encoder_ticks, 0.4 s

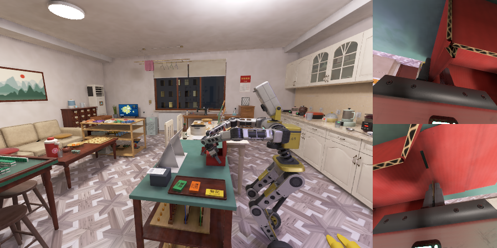R joints 90 13 -111 59 -66 88 36, 485 -98 797, -33 -4 -94, 11 -99 0, 2. L joints 93 16 -119 57 -48 95 40, 451 127 819, -56 -6 -83, 11 -99 -1, 22. Torso joints 329. Base. Camera 415 1351 1353, 24 -95 -18, -97 -24 -1
3076,2191,780,2714,1295,3048,2453,2,3111,2225,690,2696,1499,3126,2503,22,329,0,0,2048

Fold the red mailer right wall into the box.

3055,2187,771,2706,1289,3032,2452,0,3105,2237,691,2695,1502,3131,2489,9,327,0,0,2048
